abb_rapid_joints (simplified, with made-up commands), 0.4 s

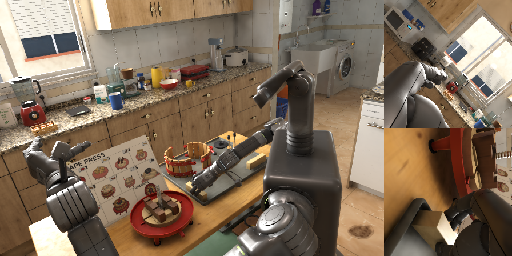R joints 36 68 -60 132 22 -50 4, 414 -233 860, 50 -30 -81, 52 86 0, 20, tips 15 28 124, 24 63 125, 6 64 125, -10 40 63, -21 39 56. L joints 59 41 -1 102 73 -59 77, 543 261 1353, 36 -93 2, -92 -36 -16, 96, tips 15 12 123, 21 -106 124, 4 -106 125, -13 -107 122, -28 -104 102. Torso joints 292. Base. Camera 13 671 1622, 37 -83 -41, -93 -36 -10
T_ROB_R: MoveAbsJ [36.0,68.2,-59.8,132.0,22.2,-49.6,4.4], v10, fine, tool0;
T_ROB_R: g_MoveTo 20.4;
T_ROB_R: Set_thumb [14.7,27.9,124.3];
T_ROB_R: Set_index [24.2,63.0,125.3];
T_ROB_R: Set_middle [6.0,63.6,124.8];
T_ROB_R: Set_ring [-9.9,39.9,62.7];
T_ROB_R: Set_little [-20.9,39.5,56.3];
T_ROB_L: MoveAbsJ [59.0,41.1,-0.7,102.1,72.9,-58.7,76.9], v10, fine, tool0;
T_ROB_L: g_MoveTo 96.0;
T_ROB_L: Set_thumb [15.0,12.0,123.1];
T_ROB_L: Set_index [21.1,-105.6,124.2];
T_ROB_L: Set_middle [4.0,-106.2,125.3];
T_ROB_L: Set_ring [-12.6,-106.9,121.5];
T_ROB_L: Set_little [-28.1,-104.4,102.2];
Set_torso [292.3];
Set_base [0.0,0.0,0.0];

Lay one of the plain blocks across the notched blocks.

T_ROB_R: MoveAbsJ [40.6,69.9,-59.0,135.0,30.2,-50.6,-0.8], v80, fine, tool0;
T_ROB_R: g_MoveTo 5.4;
T_ROB_R: Set_thumb [17.9,54.5,115.0];
T_ROB_R: Set_index [21.9,48.2,120.6];
T_ROB_R: Set_middle [6.0,52.7,119.9];
T_ROB_R: Set_ring [-9.8,40.3,58.4];
T_ROB_R: Set_little [-20.8,39.5,53.8];
